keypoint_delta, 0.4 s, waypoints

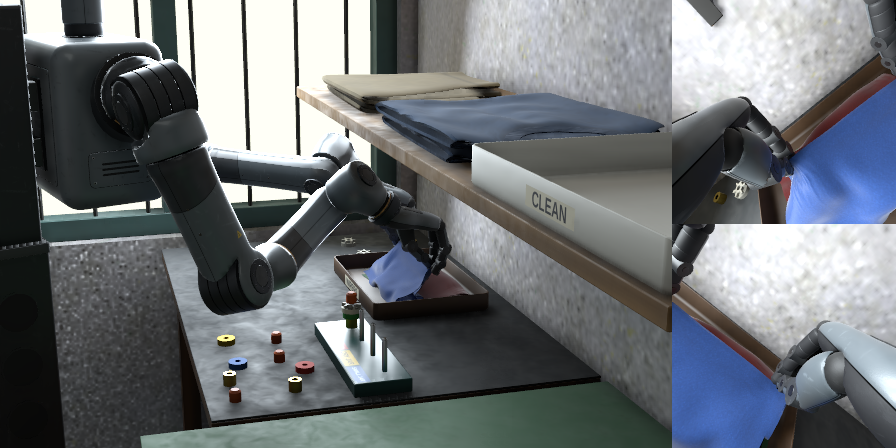R 163 553 1795, 23 97 7, 93 -24 29, 0, tips 17 50 119, 24 54 125, 6 53 124, -13 48 121. L 122 554 1962, 15 99 2, -97 15 -18, 0, tips 14 -41 123, 24 -49 125, 6 -47 124, -13 -48 121. Base. Camera 633, 0 26 97, 100 1 0

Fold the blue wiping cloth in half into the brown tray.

R514513504491501498492502498t506531478i498472485m500486493r500500500 L515511504490501496490502497t512456470i498530483m500512493r500499500 B500500500
